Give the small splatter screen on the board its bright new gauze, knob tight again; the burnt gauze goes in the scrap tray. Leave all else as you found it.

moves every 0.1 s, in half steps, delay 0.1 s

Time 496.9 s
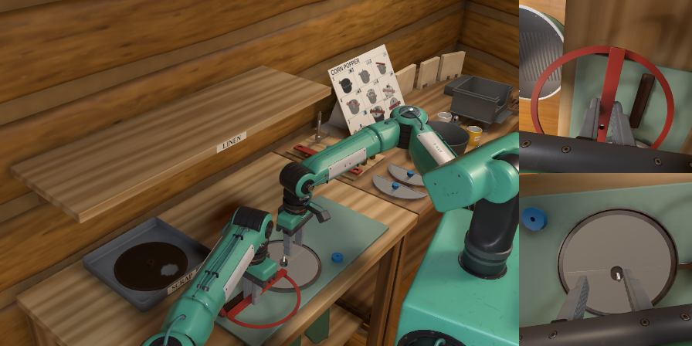C531 R528732537500600500448500415046e605665586 L498728488500600500424500566015e466682399

R619504518500432500500 L525508623
R607504515500436500500 L531510623
R587504510500444500500 L540510620e556502613
R554512505500462498500 L549510607e559498604
R528518500500480498500 L554510589e558500589
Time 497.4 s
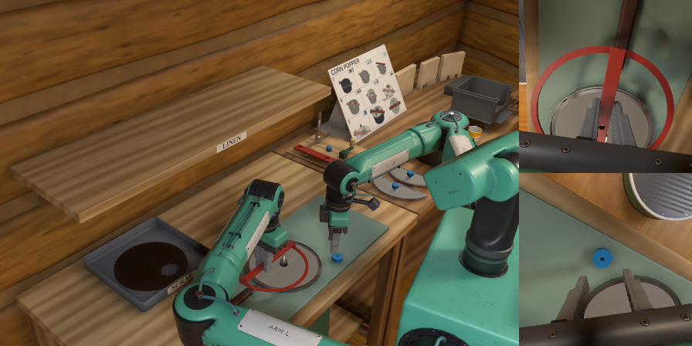C531 R554734542499600499501499400046e634669589 L506731520500600499424501565015e477683428

R510514499502492498500 L547508560
R502504498 L533502535
R500498496500500500500 L515500513
L504498502
R500498498
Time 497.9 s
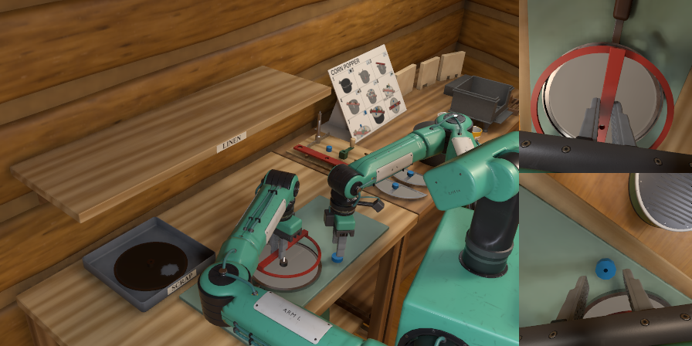C531 R556736542500600500507500400046e637671588 L515733532500600500424500565015e487683443

hold
L502500498
L502514498
R500500496500498500493 L502528496
R500506496500494500500 L502530496
R500516498500488500500 L500522498
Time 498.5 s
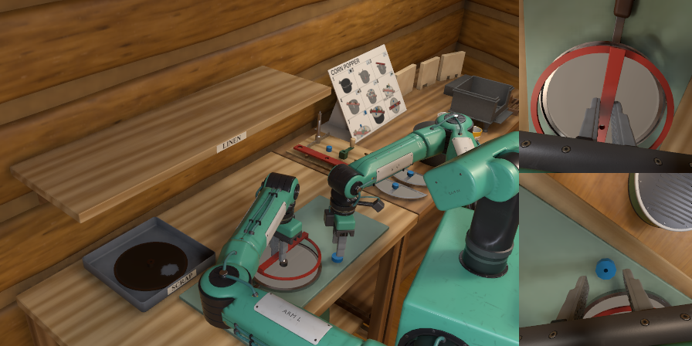C531 R556737542500600499507499400042e637671588 L515737532500600500424500566015e487685443

R502530498502480500500 L500516498
R502538498502474500500 L500516498
R502532496500476500500 L500516496
R500522498500482500500 L500514496
R500510498
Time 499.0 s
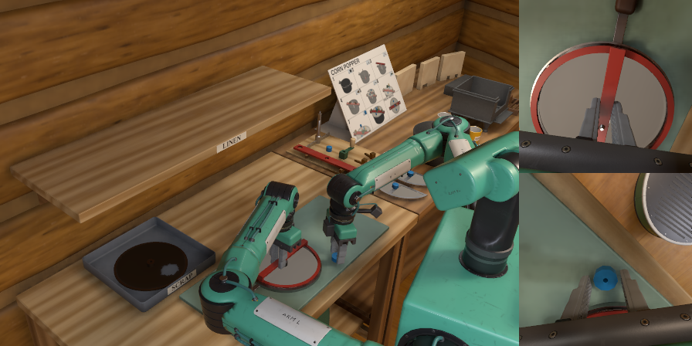C531 R557744542500600500525500403039e636673589 L515742532500600500424500566015e487688443

R500504498502498500478 L502502498500500500515
hold
hold
hold
R500496498 L500496498
R500482496 L500484498
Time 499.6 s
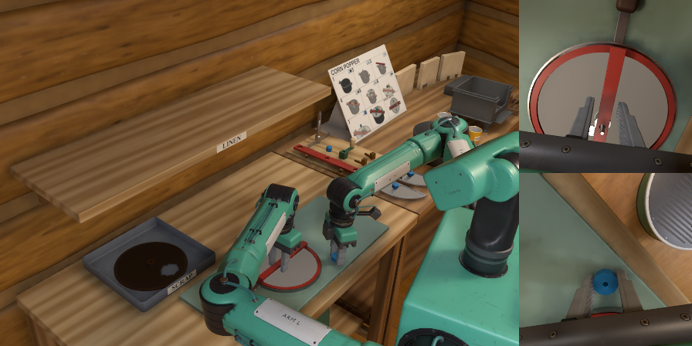C531 R556746542500600500528500404030e635674589 L515744532500600500424500565030e487689443

R496462496 L499470494500500500512
R474438494500502500500e474472500 L486456479e485474485
R445428489 L467450459e469470463
R405450482500504498500 L443468435
R378482477 L427490415
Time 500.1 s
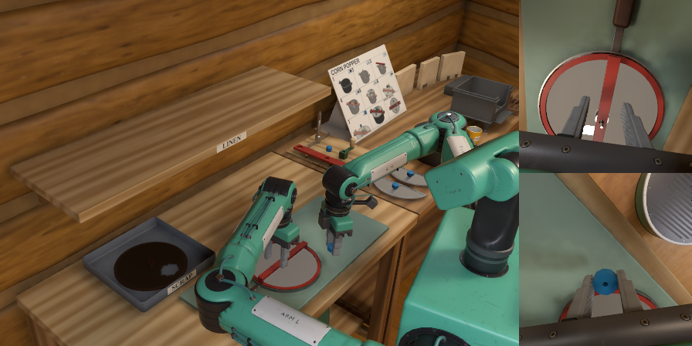C531 R551735541500600500527500404030e630669589 L512736529500600500424500565042e484684439

R372500477500504500500e369484487 L420504407
R383502478 L422504407
R419504485 L431500416
R455508490 L440500427e471498423
R482506496500502502500 L456500448
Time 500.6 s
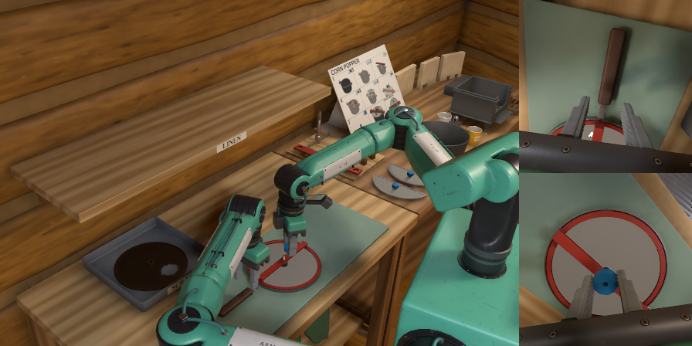C531 R522733536501600500525500403030e600665585 L492735506500600500424500566042e471685415

L473498466
R500500500 L489498483
hold
hold
hold
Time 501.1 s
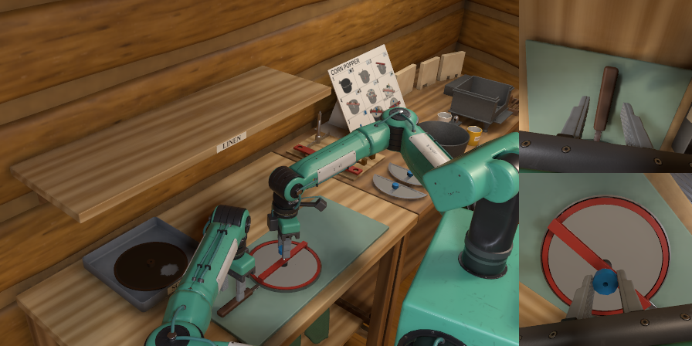C531 R519735536500600500524500403030e598665584 L486736498500600500424500566042e468685406

L500508498500500502490
R502498496500498500500 L500520498
R502502498500490500500 L500534498
R502508498502484500500 L500538500
R500512498502488502500 L500534500
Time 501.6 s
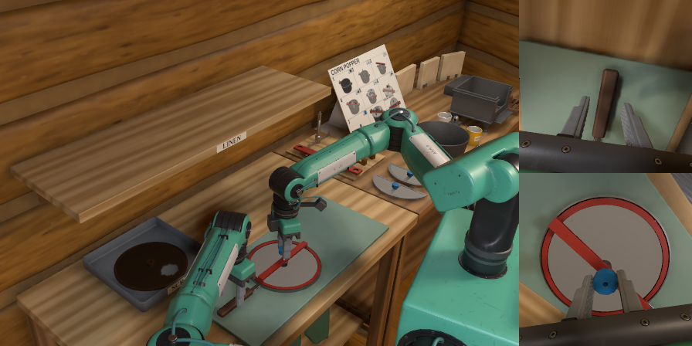C531 R519735536500600500529500404030e598666585 L485741498499600500424500565042e468687407

R500512496 L500524498502502500500
R502512498 L500512498
R502510498500508500500 L500504498500500500480
R500506498500550500500e492498497 L500500498
R500500498500594500500
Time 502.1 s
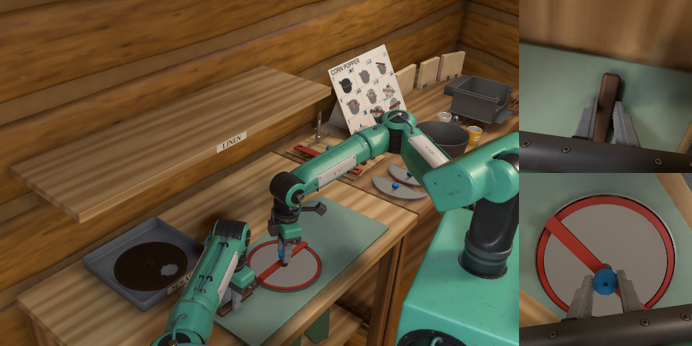C531 R519739536500600500518500402030e597667585 L485746499499600500425500566022e469690407

R500500498500618500500
R500500498500622500500e494496497
R500500498500622500500
R500500498500622500500
R500500498500624500500e494496497
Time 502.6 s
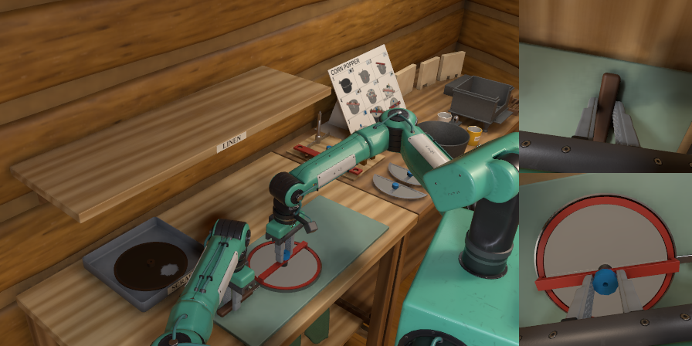C531 R519739536500600500429500430030e597666584 L485746499499600500425500566021e469690407

R500500498500624500500
R500500498500622500500
R500500498500622500500
R500500496500624500500e494494497
R500500496500624500500
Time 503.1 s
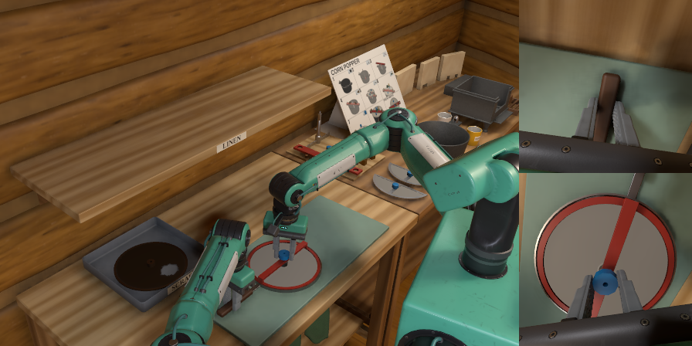C531 R519739536500600500406500533030e597666584 L485746499499600500425500566021e469690407

R500500496500622500500
R500500498500622500500e494498497 L502500498
R500500498500624500500
R500500498500624500500
R500500496500622500500e494496497
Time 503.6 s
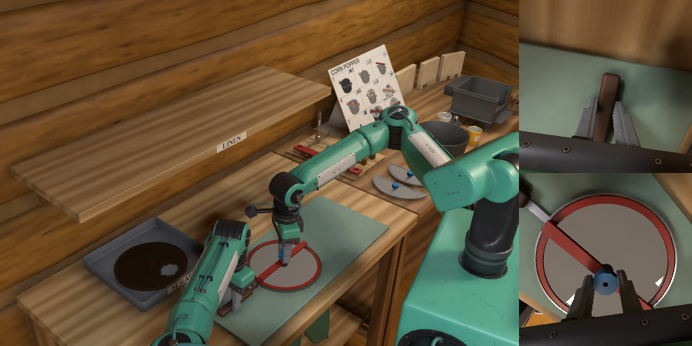C531 R519739536500600500488500599030e597664584 L485746499499600500425500566021e469690407

R500500496500622500500
R500500498500622500500e496492498
R500500498500624500500
R500500498500624500500
R500500498500622500500e494496497
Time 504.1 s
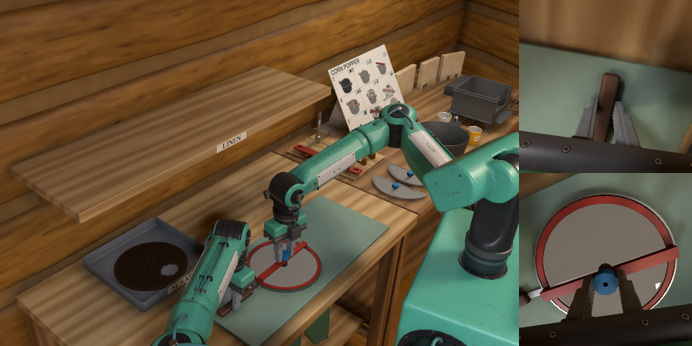C531 R519739536500600500584500554030e597662584 L485746499499600500425500566021e469690407

R500500498500622500500
R500500498500624500500
R500500498500624500500e496490498
R500500498500614500500
R500500498500574500500
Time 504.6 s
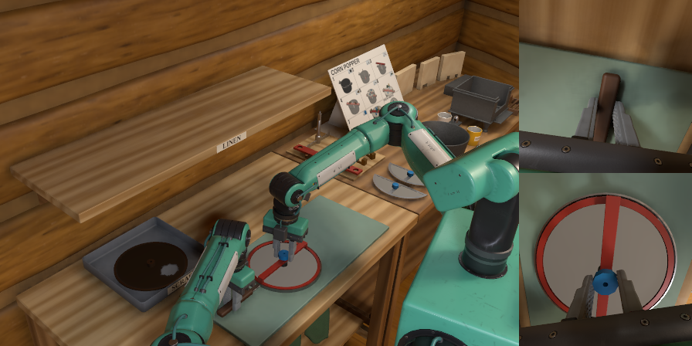C531 R519739536500600500581500441030e596660583 L485746499499600500425500566021e469690407

hold
hold
hold
R500498498500450500510
R500498498500402500509
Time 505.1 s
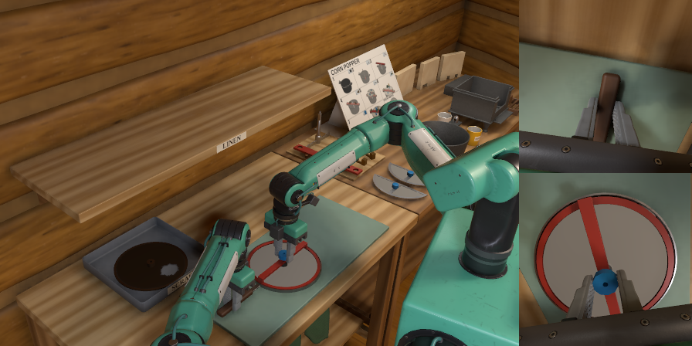C531 R519739536500600500575500434031e596660583 L485746499499600500425500566021e469690407

R500498498500380500500e500506502
R502498498500378500500
R502498498500378502500
R502498498500380502500e498508500
R500498498500380500500
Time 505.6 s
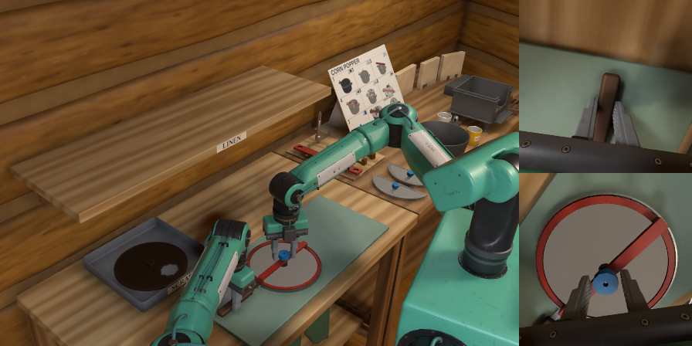C531 R519739536500600499594500535039e597662584 L485746499499600500425500566021e469690407

R500496496500378500500
R500498498500378500500e496504500
R502498498500378502500
R500498498500378502500
R502498498500380500500
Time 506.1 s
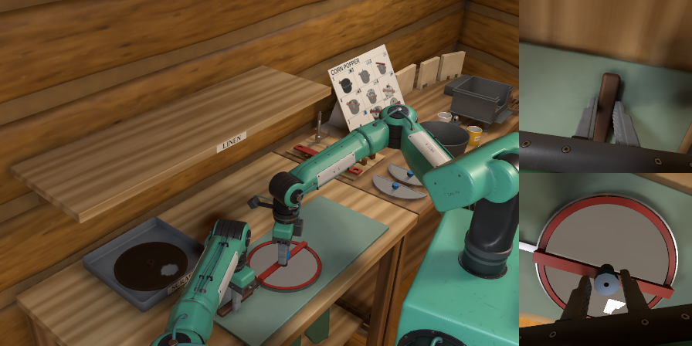C531 R519739536500600499511501599039e597663584 L485746499499600500425500566021e469690407

R500498498502380500500e494504499
R500498498500378500500
R500498498500378500500
R502500498500378500500e498504500
R502498498500378500500
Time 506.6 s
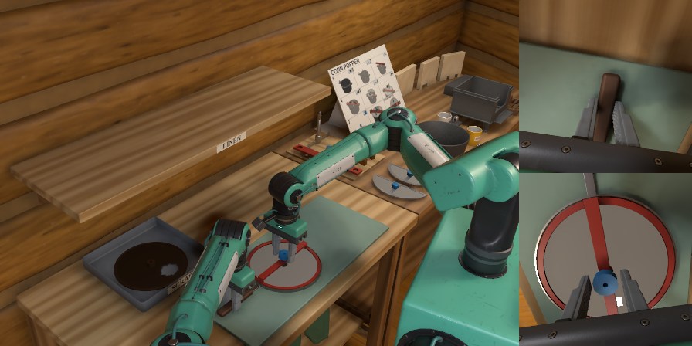C531 R519739536501600500417500555039e597665584 L485746499499600500425500566021e469690407

R500498498500380500500
R500498498500380500500e496506500
R502498498500378500500
R502498498500378500500
R500500498500378500500e496506500
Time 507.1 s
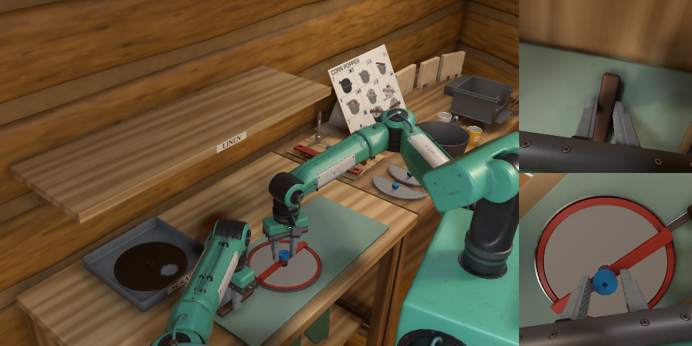C531 R519739536500600500413500450039e597666584 L485746499499600500425500566021e469690407

R500498498500378500500
R500496498500378500500e498500500
R500498498500380500500
R500498498500386500500
R500498498500420500500
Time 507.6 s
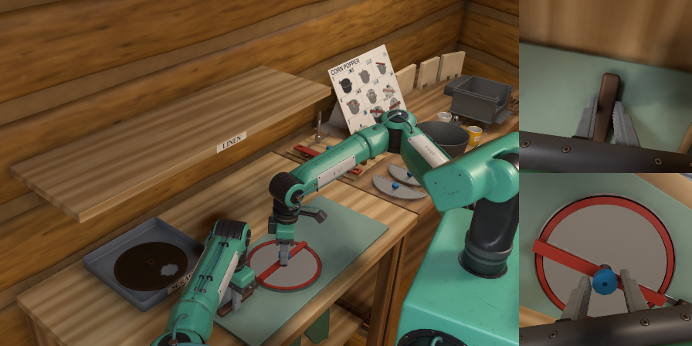C531 R519739536500600500504500400039e597667585 L485746499499600500425500566021e469690407

R500498498500468500478
R502500498500536500500e496492498
R502500498500590500500
R502500498502618500500
R502500498500624500500
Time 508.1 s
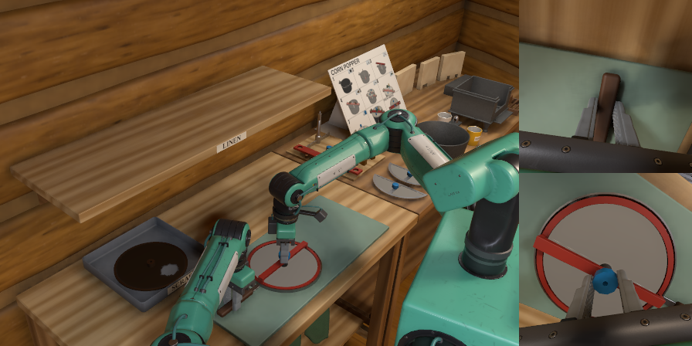C531 R519739536500600500488500401031e597667585 L485746499499600500425500566021e469690407

R500500498500624500500e494494497
R500500496500622500500
R500500496500622500500
R500500496500624500500
R500500496500624500500e494494497
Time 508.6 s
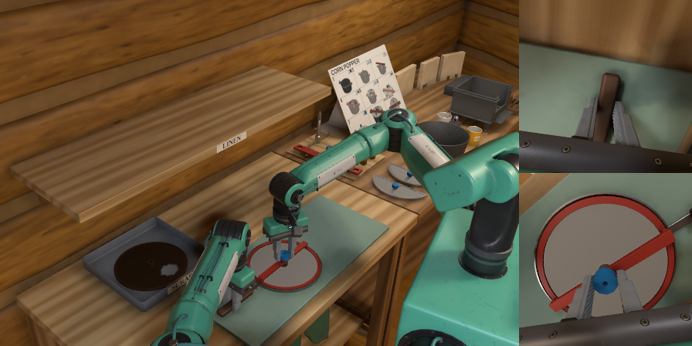C531 R519739536500600500405500467031e597666584 L485746499499600500425500566021e469690407

R500500496500622500500
R500500496500622500500
R498500496500624500500e492498497
R498500496500624500500
R498500496500622500500e494494497
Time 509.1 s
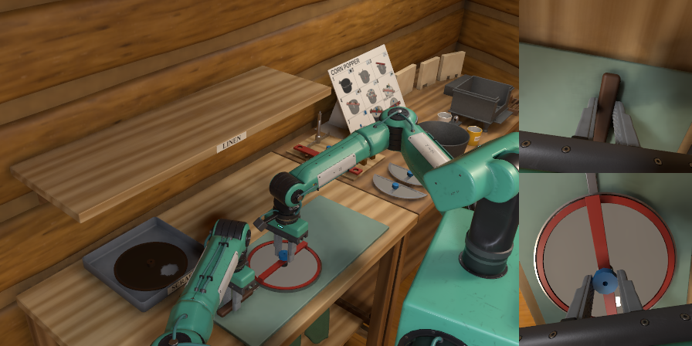C531 R520739536500600500429500571031e597665584 L485746498499600500425500566021e469690407

R498500496500622500500
R498500496500624500500
R498500496500624500500e496498500
R498500498500624500500
R498500498500622500500e494494497
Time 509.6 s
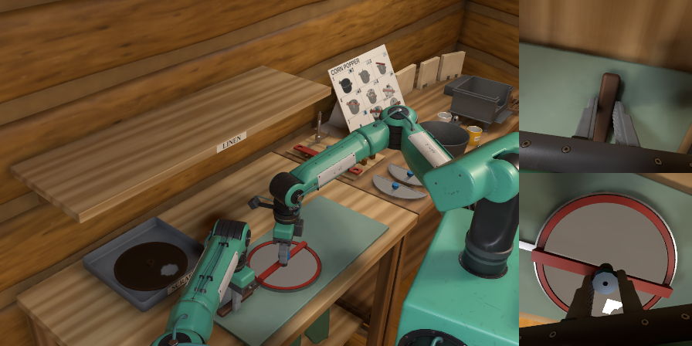C531 R520739536500600500532500595031e597664584 L485746498499600500425500566021e469690407

R498500498500622500500
R498500498500624500500e496492498
R500500498500624500500
R500500498500622500500
R500500498500622500500e494494497
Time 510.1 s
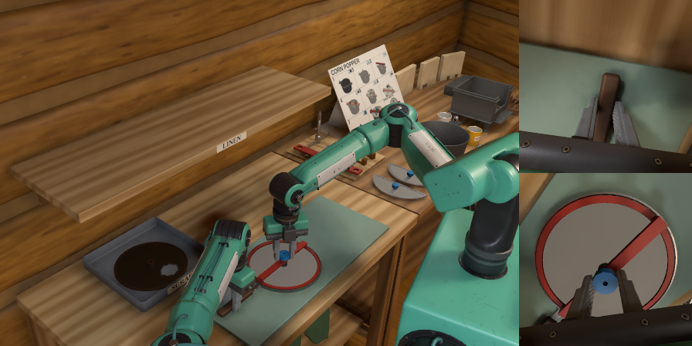C531 R519739536500600500599500513031e597662584 L485746498499600500425500566021e469690407

R500500498500624500500
R500500498500616500500
R502498498500574500500
hold
hold
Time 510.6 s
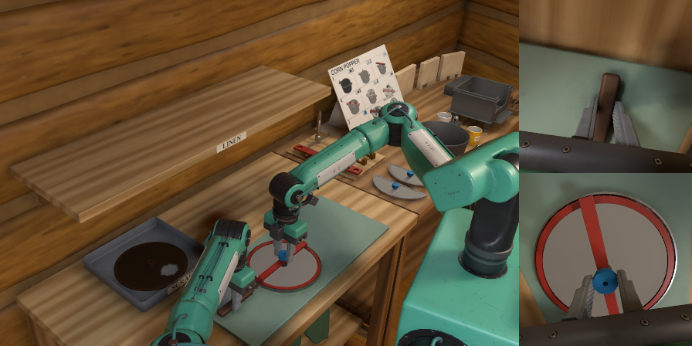C531 R519739536500600500573500432031e596661583 L485746499499600500425500566021e469690407

hold
R500498498500452500510e494498497
R500498498500402500508
R500498498500380500500
R502498498500380500500e500508502
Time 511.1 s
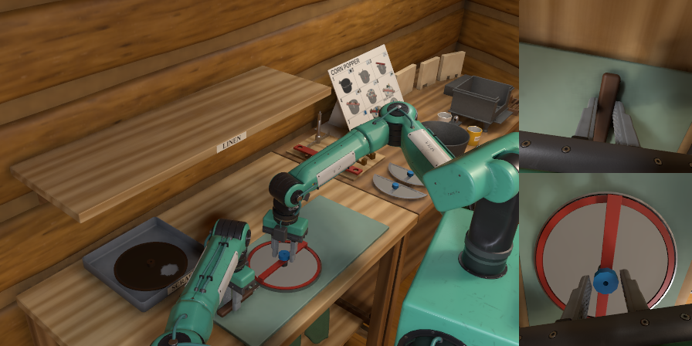C531 R519739536500600500595500470039e596661583 L485746499499600500425500566021e469690407

R502500498500378502500
R500498498500378502500
R500498498500378500500e496504500
R500498498500378500500
R500498498500380500500
